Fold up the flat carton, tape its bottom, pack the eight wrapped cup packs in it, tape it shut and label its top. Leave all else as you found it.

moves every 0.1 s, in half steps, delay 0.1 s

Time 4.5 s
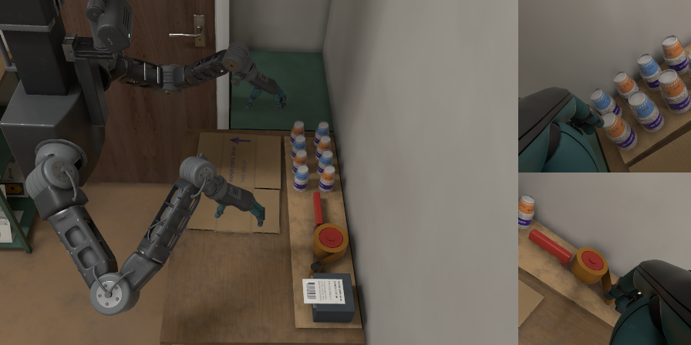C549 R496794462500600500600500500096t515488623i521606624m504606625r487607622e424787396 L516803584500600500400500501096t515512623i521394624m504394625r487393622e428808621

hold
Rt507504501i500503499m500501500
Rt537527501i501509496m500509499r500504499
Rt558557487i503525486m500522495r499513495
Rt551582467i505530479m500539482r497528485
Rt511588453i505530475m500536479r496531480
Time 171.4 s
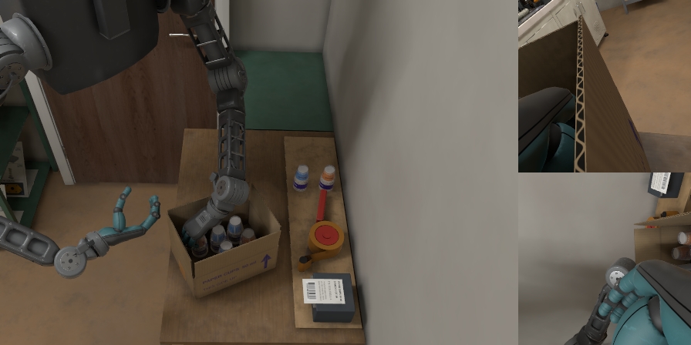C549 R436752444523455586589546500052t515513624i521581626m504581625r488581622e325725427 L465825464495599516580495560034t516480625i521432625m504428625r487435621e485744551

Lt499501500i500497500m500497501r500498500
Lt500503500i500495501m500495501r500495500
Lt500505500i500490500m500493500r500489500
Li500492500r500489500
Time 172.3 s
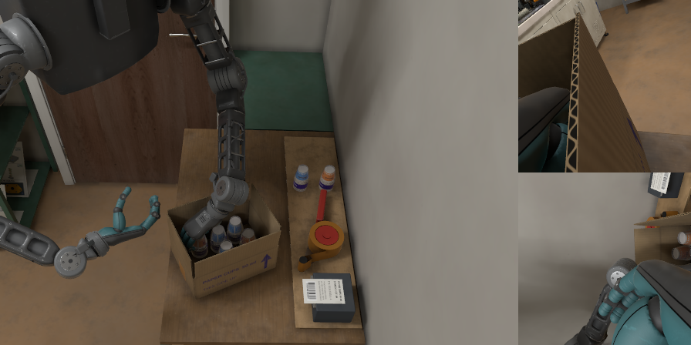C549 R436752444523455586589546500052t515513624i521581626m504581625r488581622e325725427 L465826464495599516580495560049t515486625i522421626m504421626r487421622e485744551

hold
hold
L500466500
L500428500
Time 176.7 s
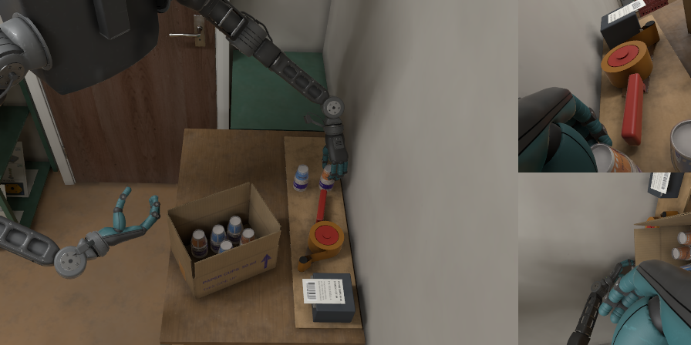C549 R436752444523455586589546500052t515513624i521581626m504581625r488581622e325725427 L570826531492600497466500594037t515479624i521428625m504426625r487432622e498731585

L500494500i500506500m500505499r500501500
L500464500t500494499
L502426500i500505499
L504388501
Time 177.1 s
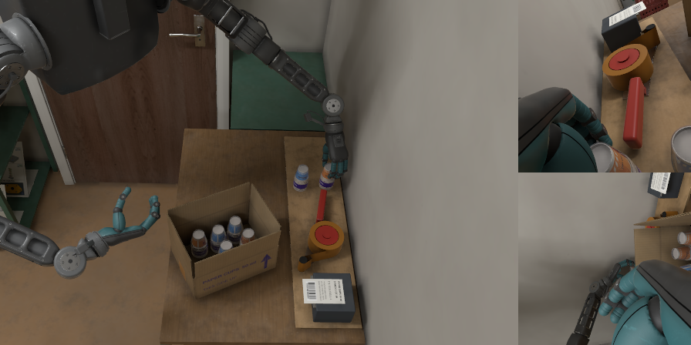C549 R436752444523455586589546500052t515513624i521581626m504581625r488581622e325725427 L570821531492600497466500594036t515479624i521428626m504427625r487433622e498731587

L501366496500502500500t500492499
L488356488498512500500t500490498i500505499e513428575
L475358480498524502500t500489498
L460364470496536501500
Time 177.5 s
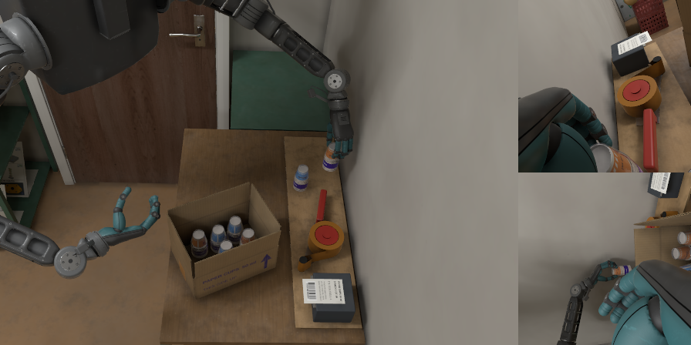C549 R436752444523455586589546500052t515513624i521581626m504581625r488581622e325725427 L569795530493600497471500596036t515479624i521428625m504427625r487433622e499719603

L447374458496544501500i500506499
L427396443496550501500
L411422428496550501500
L397458416495546503500
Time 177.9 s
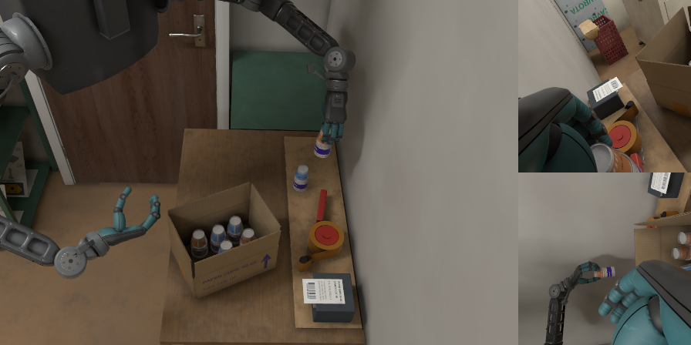C549 R436752444523455586589546500052t515513624i521581626m504581625r488581622e325725427 L556771522492600498501502600036t515479624i521429625m504427625r487433622e502708610

L392484409495542503500
L388500407495540503500t501491498i499504499
L388504407495538503500t500493499i499503500
L388504407495538503500
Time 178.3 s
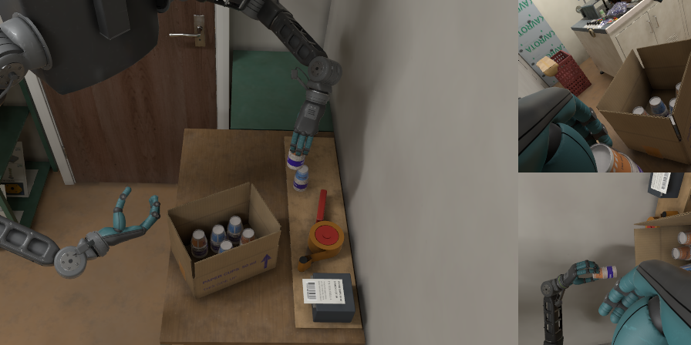C549 R436752444523455586589546500052t515513624i521581626m504581625r488581622e325725427 L534768504490599498531505595036t515479624i521428625m504427625r487433622e504712605

L389504405495538503500
L389504405497538504500i500504499
L388504407497538504500
L388504407496538501500
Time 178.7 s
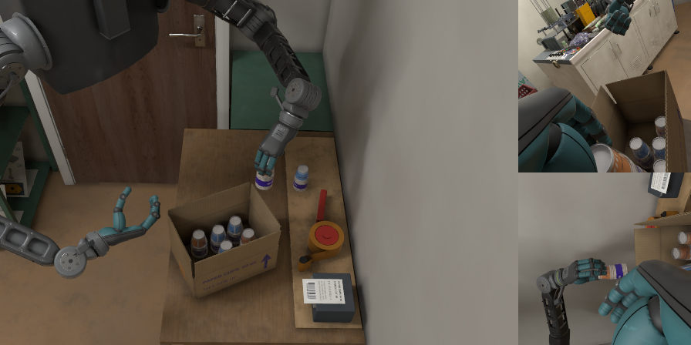C549 R436752444523455586589546500052t515513624i521581626m504581625r488581622e325725427 L510768485487599500555507583036t515479624i521428625m504427625r487433622e505722591

L388504407496538501500
L388504407495538503500
L388502407495538503500
L388502407495538503500
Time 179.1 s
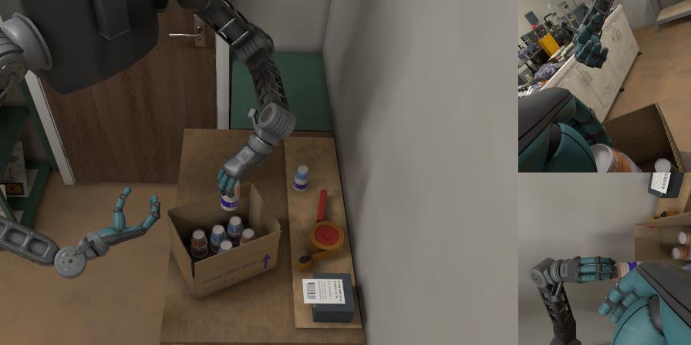C549 R436752444523455586589546500052t515513624i521581626m504581625r488581622e325725427 L487769467486599501575510565036t515479624i521428625m504427625r487433622e504731571

L394502412498536502500
L431502444498524502500
Lt500491498
L502502502t501490498i500505499
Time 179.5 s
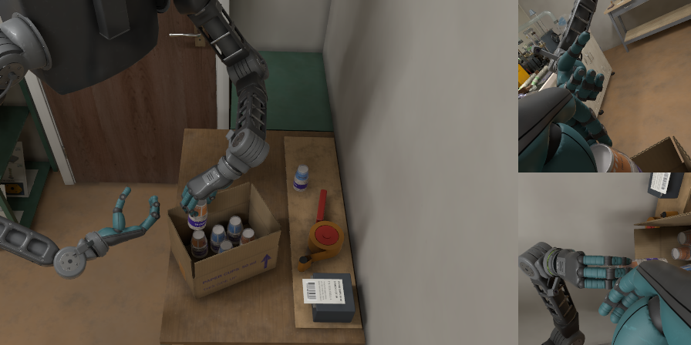C549 R436752443523455586589546500052t515513624i521581626m504581625r488581622e325725427 L469769452485599502587512547036t515479624i521428625m504427625r487433622e500735549

L502500500t500492499i500504500
L500506498
L504542499
L506584499i500504499
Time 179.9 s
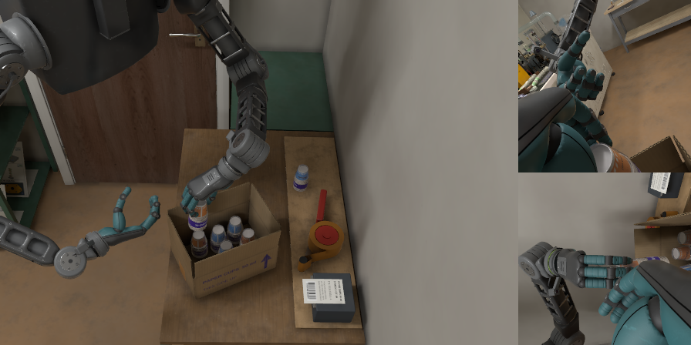C549 R436752444523455586589546500052t515513624i521581626m504581625r488581622e325725427 L470770452485599502587512548036t515479624i521428626m504427625r487433622e500735549

L504618499
L502630500
L502634502t501490498i500504499
L500634502t501489498i500505499
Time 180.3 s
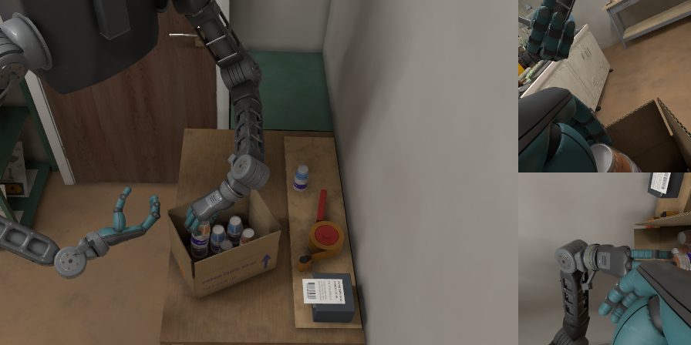C549 R436752444523455586589546500052t515513624i521581626m504581625r488581622e325725427 L471794452485599502587513548036t515479624i521428625m504427625r487433622e495738548

L500632500
L498622500m501505499
L498592500i499506499
L500558502
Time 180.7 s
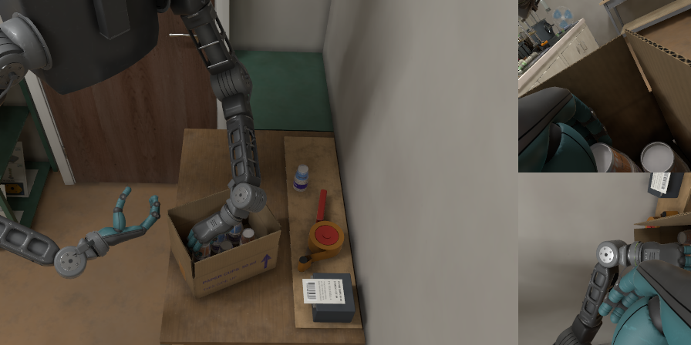C549 R436752444523455586589546500052t515513624i521581626m504581625r488581622e325725427 L471820452484599502587513548036t515479624i521428625m504427625r487433622e488741542

L502530500
L502516500t500493499i500503499m500503499
Lt500498500i500501500m500501500
Lt500501500i500499500m500499500r500499500
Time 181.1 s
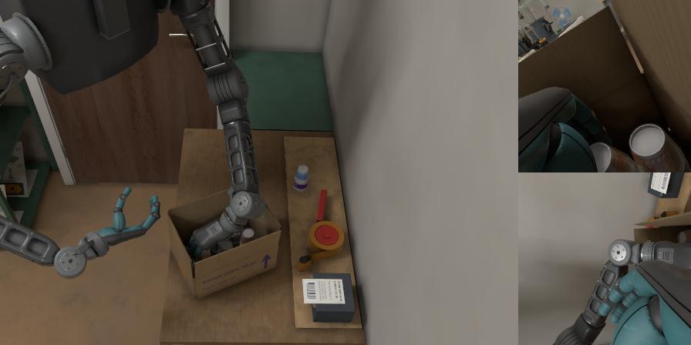C549 R436752444523455586589546500052t515513624i521581626m504581625r488581622e325725427 L471826452485599501587513548036t515478624i521428625m505427625r487433622e485741538

Lt500504500i500497500m500497500r500496500
Lt500505500i500496500m500495500r500494500
Lt500506500i500495500m500495500r500490500
Lt500503500i500497500m500498500
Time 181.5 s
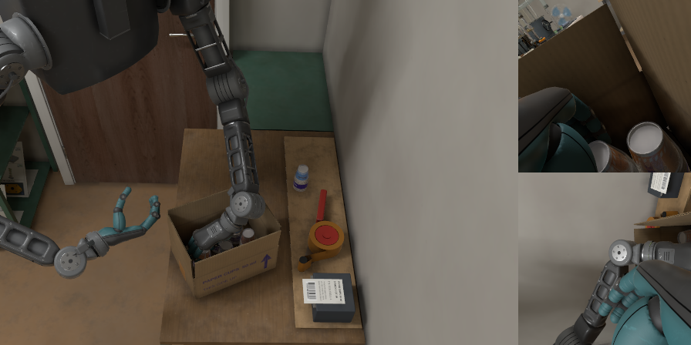C549 R436752444523455586589546500052t515513624i521581626m504581625r488581622e325725427 L471826452485599501587512548044t515483624i521424625m505422626r487428622e485741537

hold
hold
hold
hold
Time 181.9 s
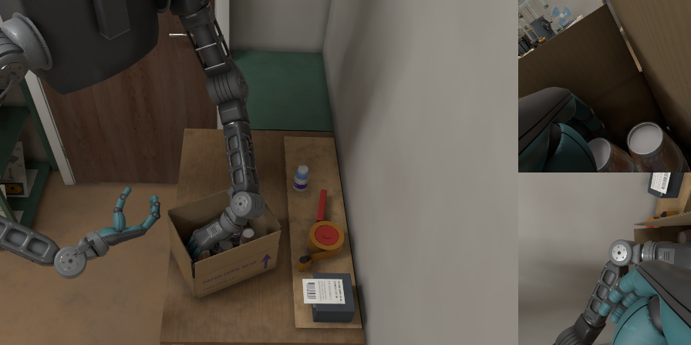C549 R436752444523455586589546500052t515513624i521581626m504581625r488581622e325725427 L471826452485599501587512548048t515485624i521422625m504421626r487422622e485741537

L500466500
L502428500
L502390500
L504372503500498500500
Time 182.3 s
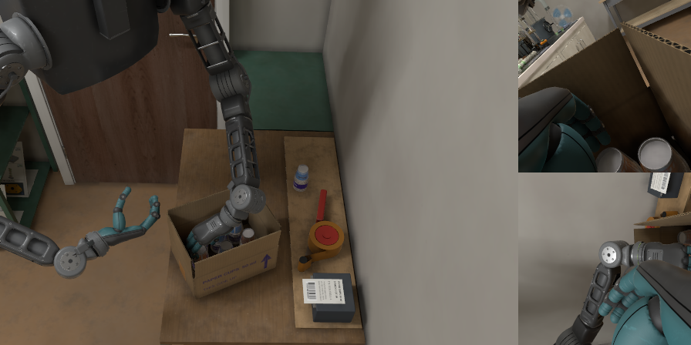C549 R436752444523455586589546500052t515513624i521581626m504581625r488581622e325725427 L471817452485599501587512548048t515485624i521422625m504421626r487422622e487741541

L508364511500494500500
L520368527502490500500t500504500i500496500m500496500r500495500
L537382548502478500500
L555402567502466498500
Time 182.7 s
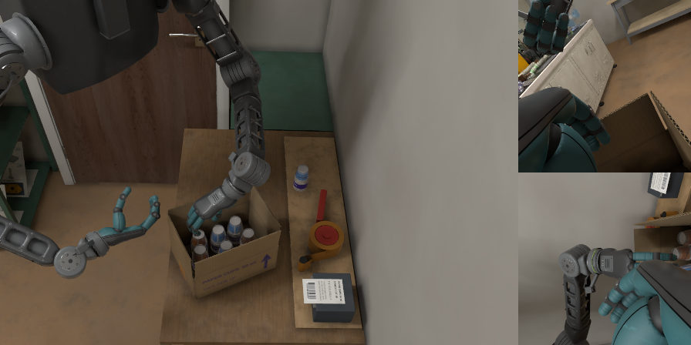C549 R436752444523455586589546500052t515513624i521581626m504581625r488581622e325725427 L473790456486599501584512552051t515486624i521420625m504419626r487419622e495739552

L574444588503450492500
L589480598503438490500
L596502603504430488500
L598506603504430488500
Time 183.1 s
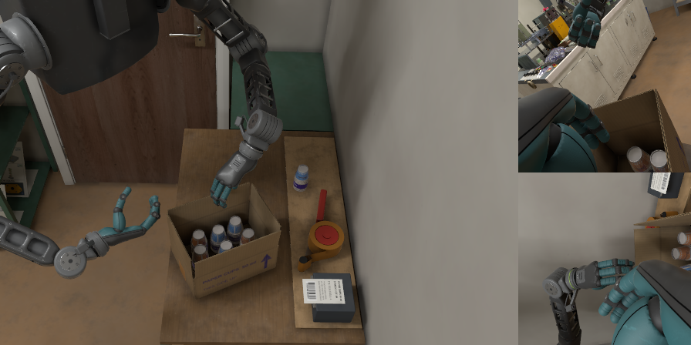C549 R436752444523455586589546500052t515513624i521581626m504581625r488581622e325725427 L489780473491600498560507580056t515489624i521418625m504417626r487417622e499734576

L596506601504430486500
L596506601506432487500
L594504601504432486500
L597504599504430488500e466448580
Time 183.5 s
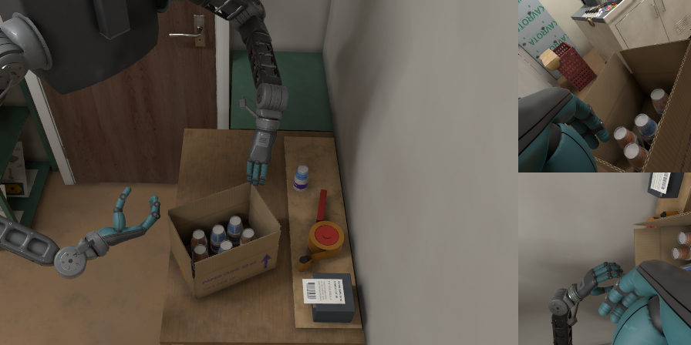C549 R436752444523455586589546500052t515513624i521581626m504581625r488581622e325725427 L510781493501600499515501599056t515489624i521418625m504417626r487417622e497722602

L595506599504430488500e452468564
L595510599504430486500e437492547
L593524596506432487500e425520528
L588546592505434491500
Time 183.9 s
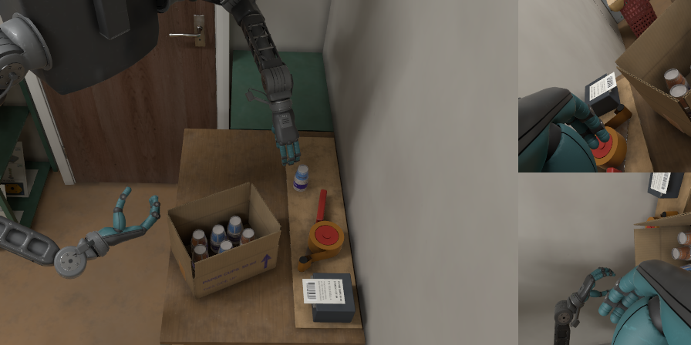C549 R436752444523455586589546500052t515513624i521581626m504581625r488581622e325725427 L530782513509600503467500594056t515489624i521418625m504417626r487417622e488714616

L572582575503440494500
L556610559503448496500
L542630545502456498500
L533626535502464498500
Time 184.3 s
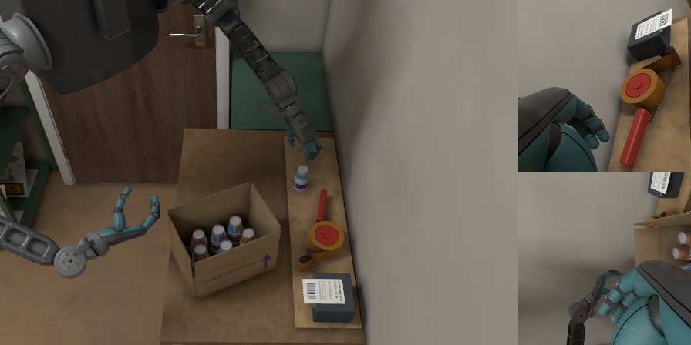C549 R436752444523455586589546500052t515513624i521581626m504581625r488581622e325725427 L543796526510599508436500577056t515489624i521418625m504417626r487417622e474725614

L517586521502478500500
L505538505
hold
hold
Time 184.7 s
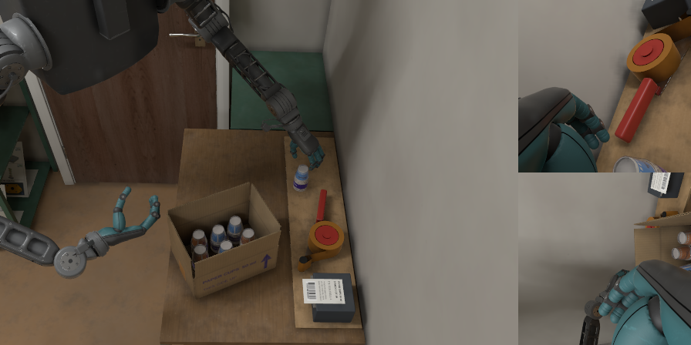C549 R436752444523455586589546500052t515513624i521581626m504581625r488581622e325725427 L548813531509599510424500565056t515489624i521418625m504417626r487417622e468734605

hold
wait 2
L498502498
hold
hold
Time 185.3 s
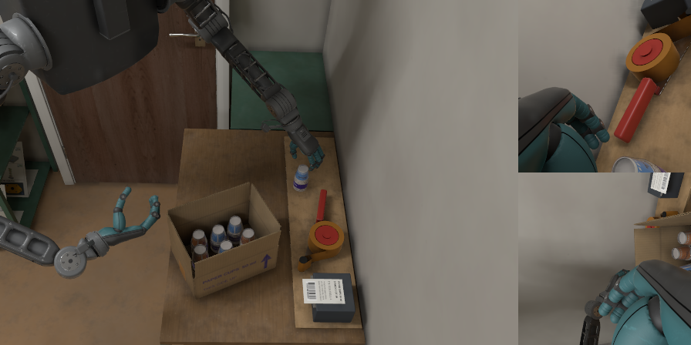C549 R436752444523455586589546500052t515513624i521581626m504581625r488581622e325725427 L548813530509599511424500565056t515489624i521418625m504417626r487417622e468734605

hold
L500524500
L500548498
L498562498
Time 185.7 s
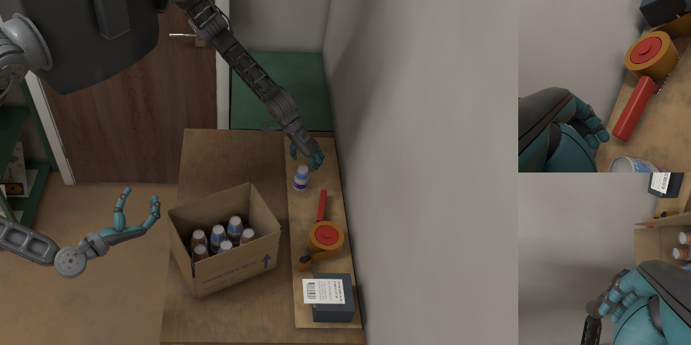C549 R436752444523455586589546500052t515513624i521581626m504581625r488581622e325725427 L548816530509599511424500565056t515489624i521418625m504417626r487417622e468735604

L498556498t500493500i500506500m500506500r500506500
L500538500t500487500i500512500m500512500r500512500
L500520500t500487500i500512500m500512500r500512500
Lt500489500i500511500m500512500r500512500
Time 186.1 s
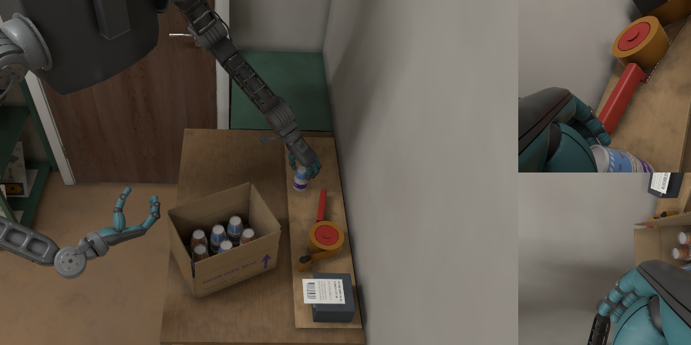C549 R436752444523455586589546500052t515513624i521581626m504581625r488581622e325725427 L547826530509599511424500565040t515481624i521426625m504425626r487425622e468738599

Lt500499499i500500499m500500499r500504500
Lt500494498i500501499m500500498
Lt501489497i500502499m500501498
Li500504499m500503499
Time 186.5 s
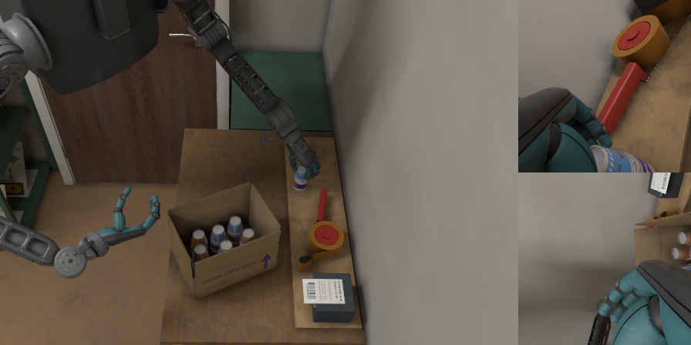C549 R436752444523455586589546500052t515513624i521581626m504581625r488581622e325725427 L547826530509599511424500565038t515480624i521427625m504426625r487431622e468738599

L500494500i500506499m500505499r500501500
L500464500t500491499
L500426498
L502388498
